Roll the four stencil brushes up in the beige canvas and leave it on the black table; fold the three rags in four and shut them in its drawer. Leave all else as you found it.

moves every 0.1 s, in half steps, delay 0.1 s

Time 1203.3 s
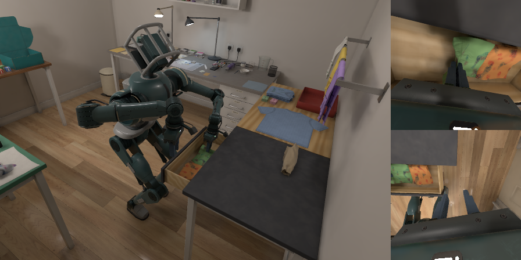C534 R489654437500600500474500403035e415606427 L537726529491599486450483415003e550668612

L513518517509500494500
L508518516509500494500
L506514512508500496500
L504510508505500496500
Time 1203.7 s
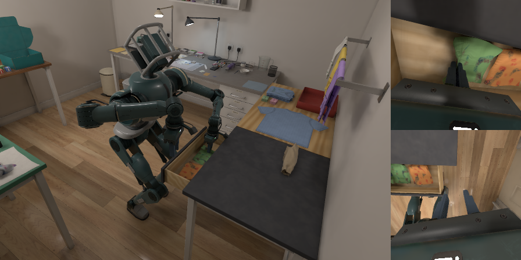C534 R489654437500600500474500403035e415606427 L539730533496600493449492414003e550669611

hold
hold
L500500500
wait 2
L500504500504498498500
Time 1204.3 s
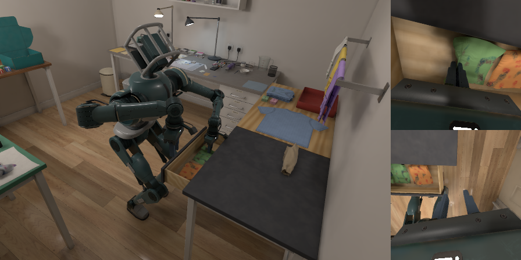C534 R489654437500600500474500403035e415606427 L539731533496600494449493414003e550669611

L501508498505498496510
L500506497504500498509
L500504500502500501516
L500502503
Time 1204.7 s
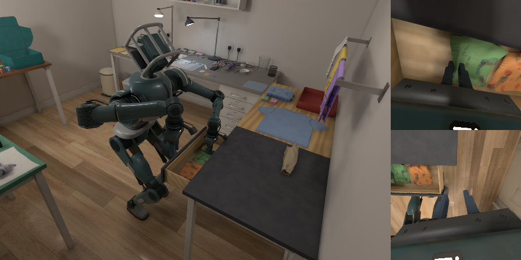C534 R489654437500600500474500403035e415606427 L539732533497600496450495414015e550669609

L502500504500500500515
L502500504
L504500505500500500508
L504498505
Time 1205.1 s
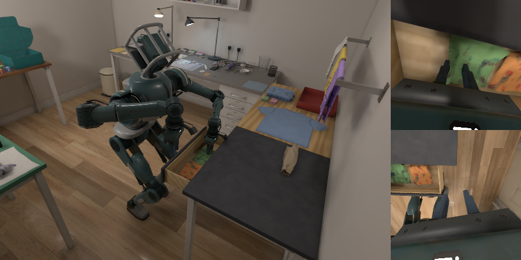C534 R489654437500600500474500403035e415606427 L540732534497600496450495414038e550669610

L502496504
L500494503
L500490503
L502482501
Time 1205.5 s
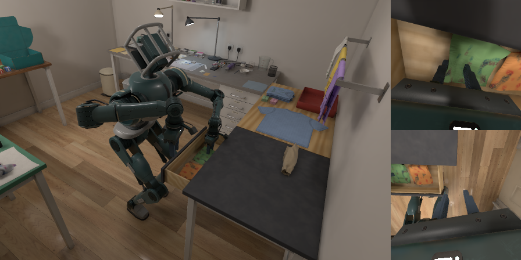C534 R489654437500600500474500403035e415606427 L540731535497600496450495414038e550668611

L502472501500500500503e507482500
L500460500
L500454500
L500470500
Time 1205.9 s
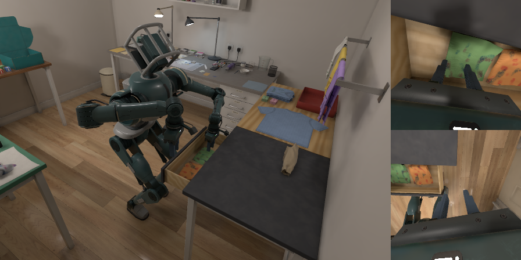C534 R489654437500600500474500403035e415606427 L541722535497600496450495414041e552664611

L500490500
hold
L500500500
L500496500
L498476499500500497500
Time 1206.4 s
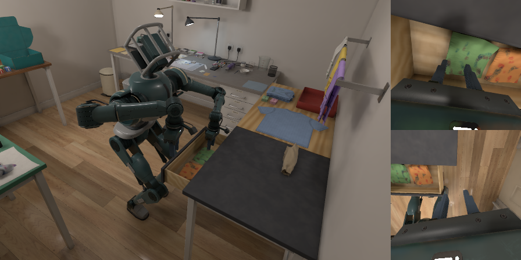C534 R489654437500600500474500403035e415606427 L540720535497600496450495414041e552664611

L498452499500500493500
L498428499501500491500
L498414496500500490500
L498408496500500490500
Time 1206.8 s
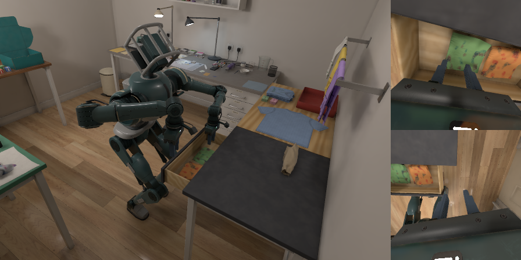C534 R489654437500600500474500403035e415606427 L540704534504600496450498414041e554658609

L498408496500500490500
L499408494497500488500e513448485
L500406493493500485500e513434489
L506406492493500485500e508424489
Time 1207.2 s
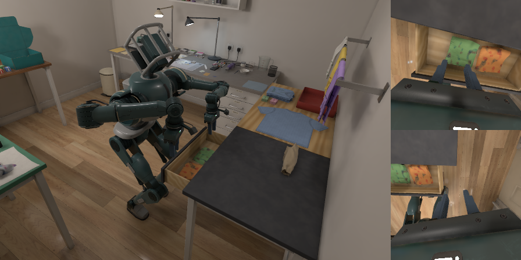C534 R489654437500600500474500403035e415606427 L540686533513599493450500414041e557647606

Re500496500 L508408489492500487500e504416495
L512410487491500486500e499422494
L514410483492500484500e495420496
L517408480492500484500e493430490
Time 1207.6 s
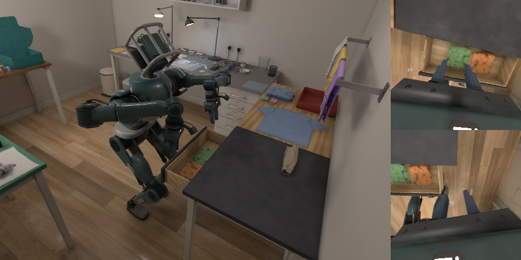C534 R489654437500600500474500403035e415605427 L542665530524596486450500414041e557629605

L520410480492500484500e489434492
L521416481492500487500e486436495
L520426480492500487500e488450496
L514444483494500491500
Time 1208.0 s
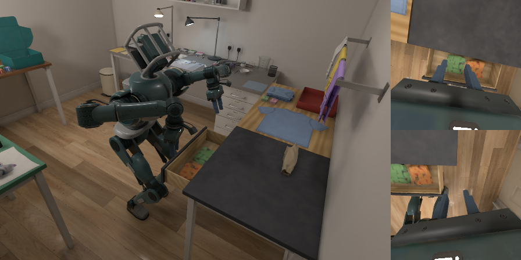C534 R489654437500600500474500403035e415605427 L547647525534592481450500414041e554616603

L511460488495500494500
L506480495498500496500
L504494498
hold
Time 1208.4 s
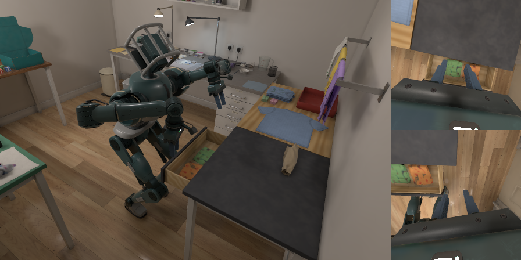C534 R489654437500600500474500403035e415606427 L548641524537591479450500414041e554614602

hold
B499499500
B491495500
B478488500
L494498501 B467482500
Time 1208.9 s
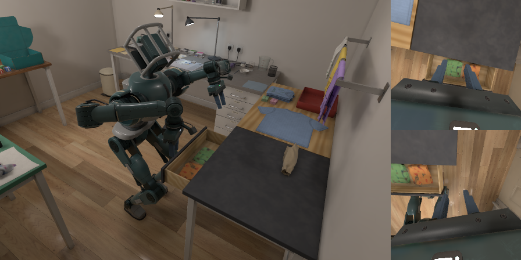C534 R487654437500600500474500403035e410606427 L546642524536591479450500414041e549614602

B463479500
B467482501
B478488501
B492496499
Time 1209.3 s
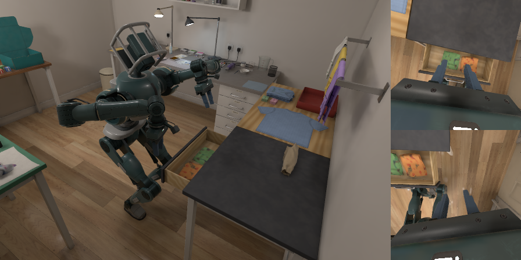C534 R468654438500600500474500403035e394606427 L527641524537590479450500413041e533614603

B501500496
B503501491
L500500500 B503499485
B502498480
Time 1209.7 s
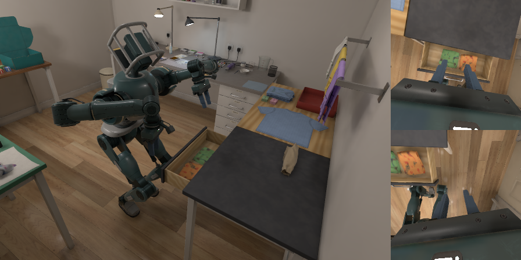C534 R467654436500600500472500404035e391606428 L528641522536591478448500414041e535614599

B502498475
B502498470
B503497465
B503497460
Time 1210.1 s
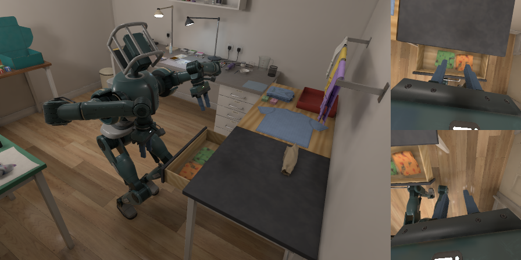C534 R458654432500600500464500407035e381606429 L525641512534591475441500419041e539614588

B503497455
B504496451
B505496447
B505496443
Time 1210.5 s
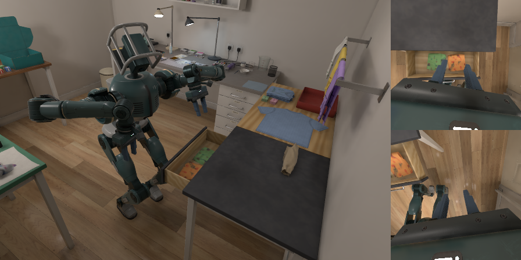C534 R441654426500600500452500413035e363606434 L519641496531591471431500428041e543614567

B505495439
B505495435
B506495431
B506495428
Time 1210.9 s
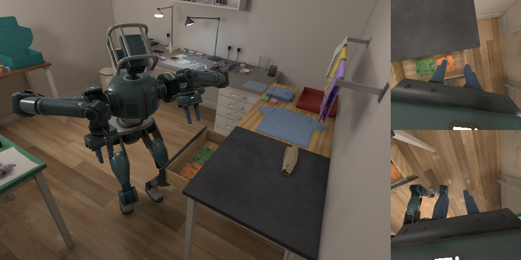C534 R413654421500600500434500425035e342606445 L505641472524591465417500445041e544614540

B506494426
B506494424
B507494421
B507494419
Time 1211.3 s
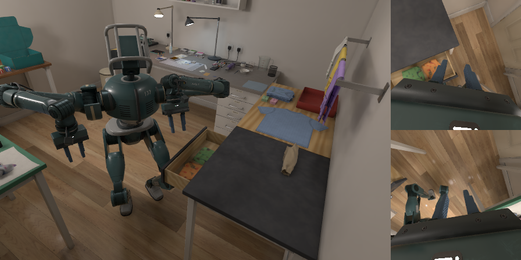C534 R387654422500600500420500440035e320606462 L488641454516591461407500463041e539614508

B507494417
B507493416
B507493416
B507493415
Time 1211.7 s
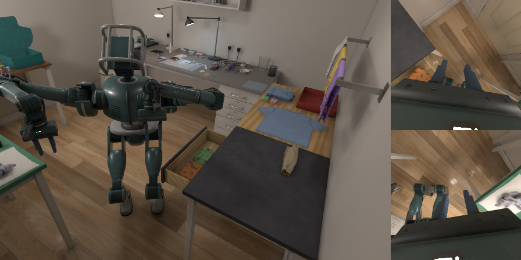C534 R356654430500600500407500462035e301606487 L461641436506591458401500487041e524614475

B507494414
B507494414
B506494415
B506493416
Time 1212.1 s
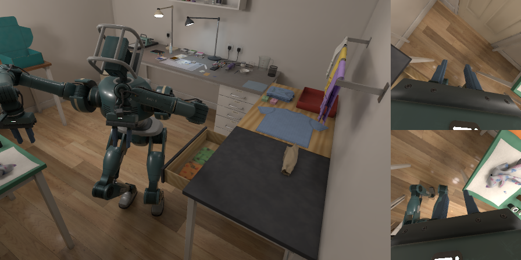C534 R328654447500600500401500488035e289606516 L430641425495591458401500514041e502614447

B507493417
B507494419
B507494420
B507494422
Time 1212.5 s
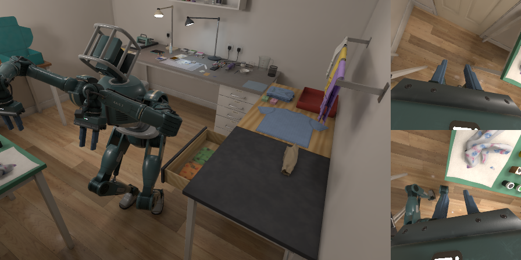C534 R303654473500600500401500516035e285606546 L395641423483591461409500541041e473614426

B506494424
B506495427
B506495431
B506495434
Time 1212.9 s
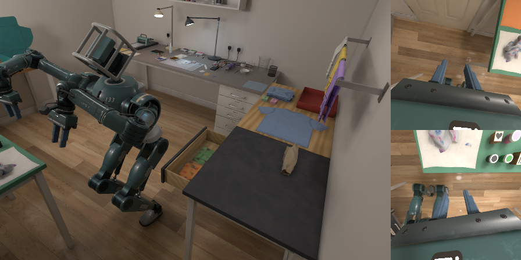C534 R289654498500600500407500538035e288606573 L368641428475591466420500560041e445614414

B505495437
B505495440
B504496445
B504496449
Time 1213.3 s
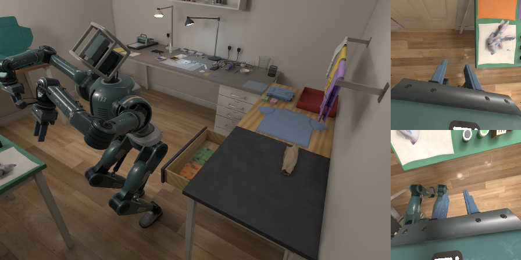C534 R282654518500600500415500552035e294606594 L348641436470591471431500573041e419614409

B504497453
B504497458
B503497463
B503497468
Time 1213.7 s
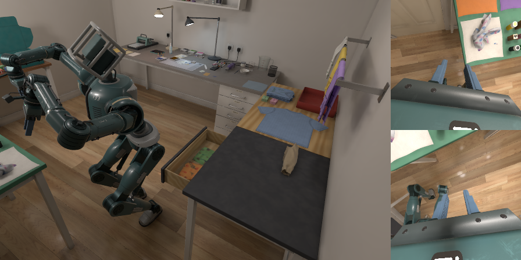C534 R279654536500600500424500565035e301606608 L332641446466591476443500582041e401614408

B502498472
B502499477
B502499483
B501499489
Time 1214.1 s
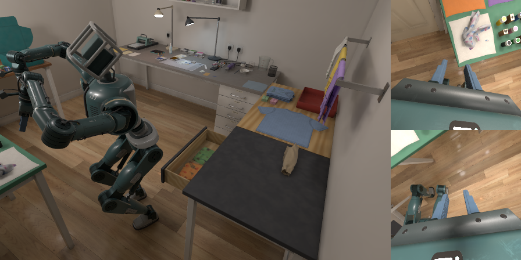C534 R278654546500600500429500570035e306606615 L325641452464591478449500586041e391614409

B500500494
hold
hold
hold
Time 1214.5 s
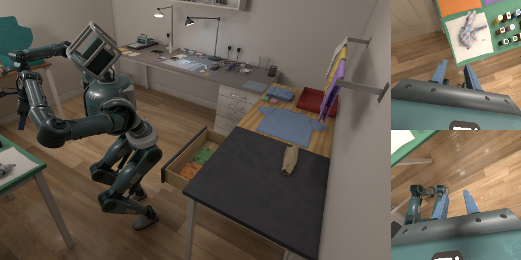C534 R279654547500600500429500571035e307606616 L324641452464591479450500587041e390614409

hold
hold
L493508500500508497500
L484518498502516494500
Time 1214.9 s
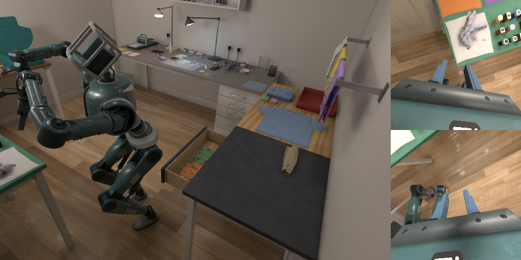C534 R279654547500600500429500571035e307606616 L323642452464591480454501589041e390614409

L476526495501524491500
L472530495503530490500
L471530496503532490500
L470532498503532490500
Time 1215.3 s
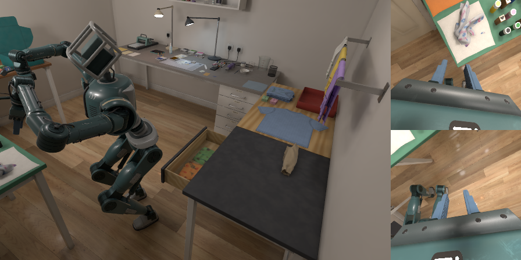C534 R279654547500600500429500571035e307606616 L318648451467594488471502596041e387619408

L470532498503530490500
L470532498503530490500
L470532498501532491500
L470532498501532491500
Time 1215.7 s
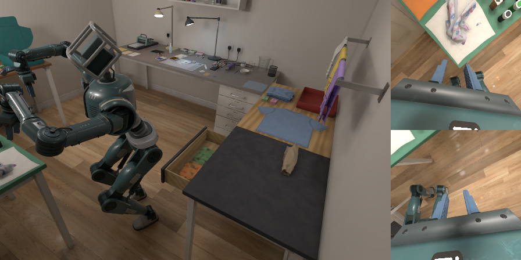C534 R279654547500600500429500571035e307606616 L311655451473596497495502600041e383624409

L468532497503530490500
L468534499501530488500
L468534499498532489500
L467532498496532492500
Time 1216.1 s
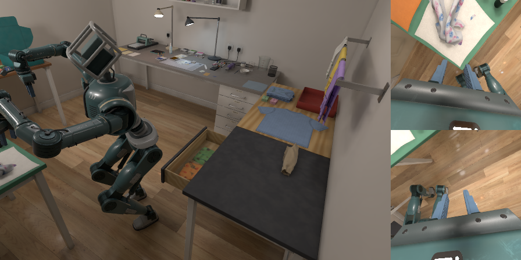C534 R279654547500600500429500571035e307606616 L304664450482598503522501598041e377628412

L467532498496530492500
L467534498494530491500e467502525
L466534500494532491500
L464532502496532492500
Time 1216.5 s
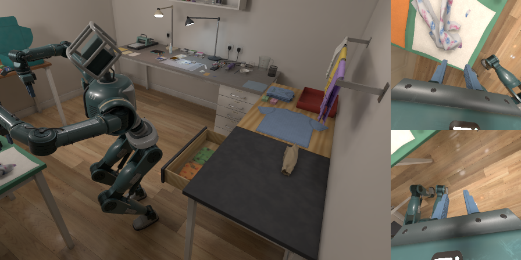C534 R279654547500600500429500571035e307606616 L297670450489599503542502591041e370630418

L466534500496532492500
L466534500494530491500
L467532501494528491500
L472528502496526492500
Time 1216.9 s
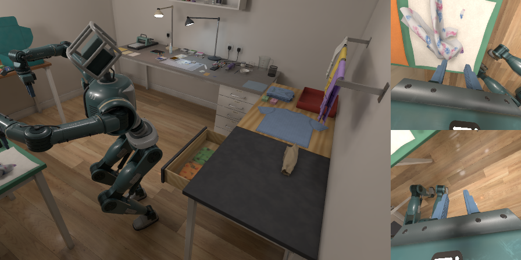C534 R279654547500600500429500571035e307606616 L289678450498600501563500577041e362632426

L477522501496520495500
L483516500497514498500
L492508501
L497502500500502500500
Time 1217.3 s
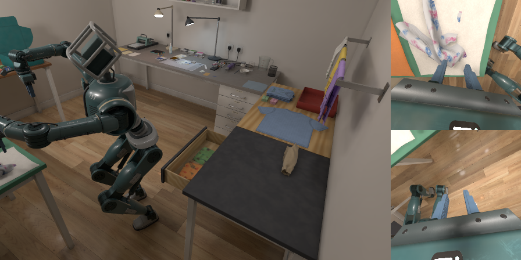C534 R279654547500600500429500571035e307606616 L286681450500600500570500571041e358634430

L500500500
hold
L502500501500500500497
L503506502500502500500
L506514505500504500500
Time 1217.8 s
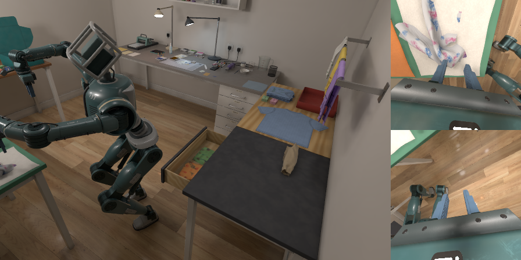C534 R279654547500600500429500571035e307606616 L286682450500600500571500571038e358634430

L508520506500506500500
L510524507500508500500
L509528509500510500500
L510528507500510500500
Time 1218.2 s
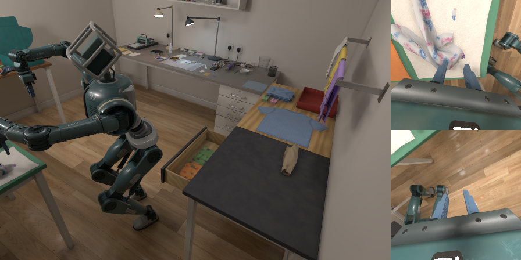C534 R279654547500600500429500571035e307606616 L288688452500600500575500566038e359637428

L506528505500510500500
L505530504502510501500
L503530502
L500528500500502500500e500508500
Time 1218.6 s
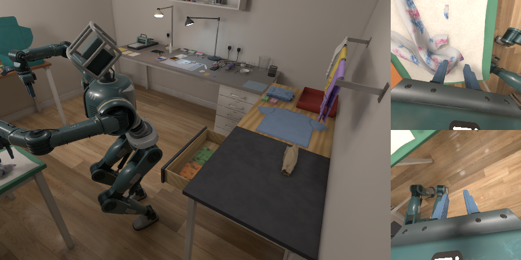C534 R279654547500600500429500571035e307606616 L289694453500600500579500562038e360640427

L499530502e499504502
L500530500e499514502
L500528500e499516502
L500524500
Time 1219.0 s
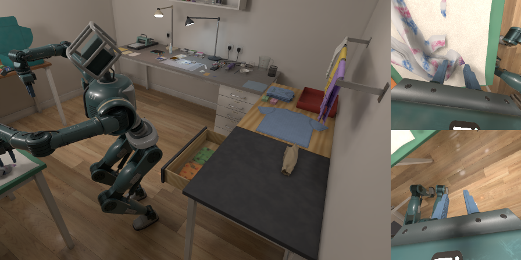C534 R279654547500600500429500571035e307605616 L289700453500600500579500561038e360643428

L500520500
L498512499
hold
hold
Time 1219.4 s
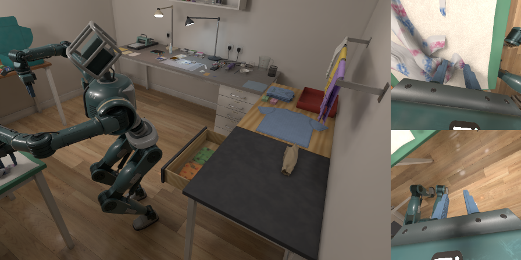C534 R279654547500600500429500571035e307605616 L289703453499600500579500561038e360644428

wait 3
L500504500
hold
L502504501
L502504501
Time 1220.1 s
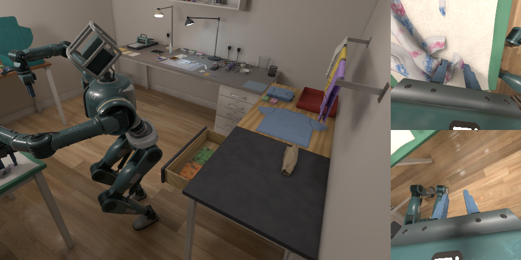C534 R279654547500600500429500571035e307605616 L289703453499600500579500561038e360644428

hold
L500504500
hold
L500506500
hold
L500506500501500498495
hold
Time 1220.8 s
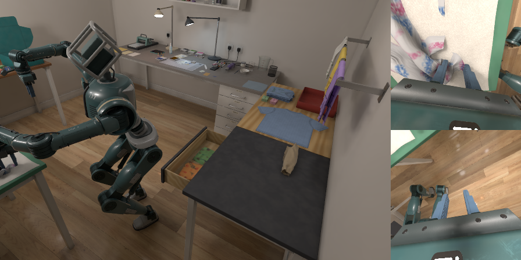C534 R279654547500600500429500571035e307605616 L289704453499600500579501561037e360645428

hold
hold
L503506500501500498495
hold
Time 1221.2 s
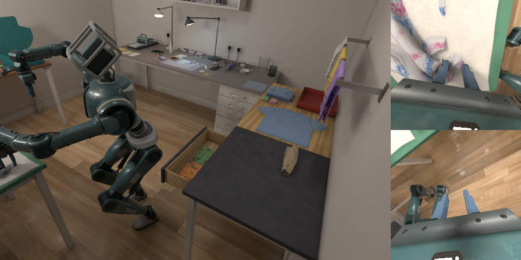C534 R279654547500600500429500571035e307605616 L289704453499600500579501561029e360645428

hold
L502506501
L502506501500500500495
hold
L503506500501500498497
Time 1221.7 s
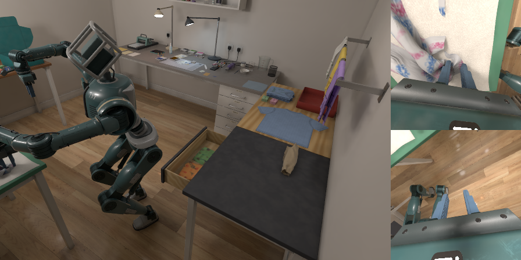C534 R279654547500600500429500571035e307605616 L289704453499600500579501561021e360645428

hold
L503506500501500498497
L503508500
L502508501500500497493
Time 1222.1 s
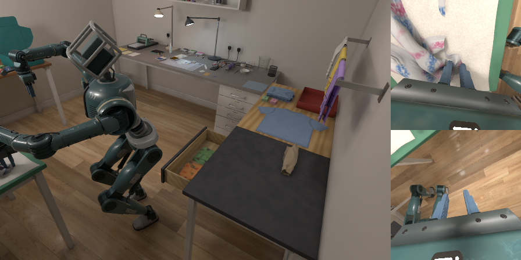C534 R279654547500600500429500571035e307605616 L289704453499600500579501561015e360645428

hold
L502506501
hold
L502506501501500498494
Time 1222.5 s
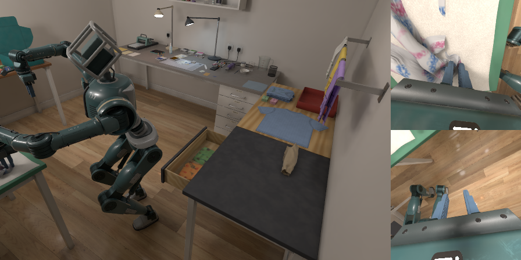C534 R279654547500600500429500571035e307605616 L289704453500600500579500561008e360645428

L502506501500500500494
hold
L503506502501500498500
hold
L502506501501500498495
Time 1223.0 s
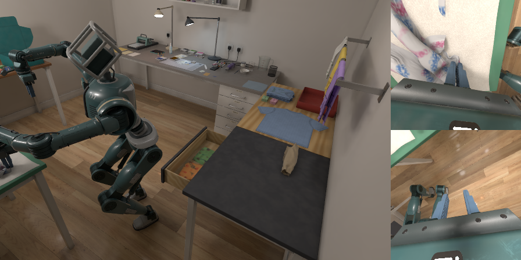C534 R279654547500600500429500571035e307605616 L289704453499600500579501561004e360645428

L502508501
hold
hold
L502506501
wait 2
L500496500
L497486498
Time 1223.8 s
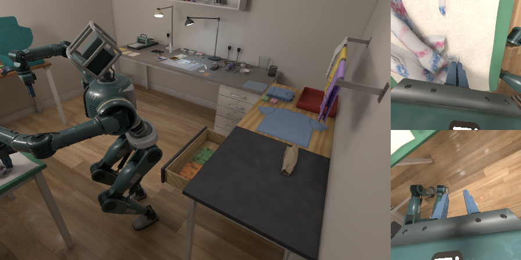C534 R279654547500600500429500571035e307605616 L289704453500600500579500561002e360645428

L494472495
L492464494
L492460494
L491460496
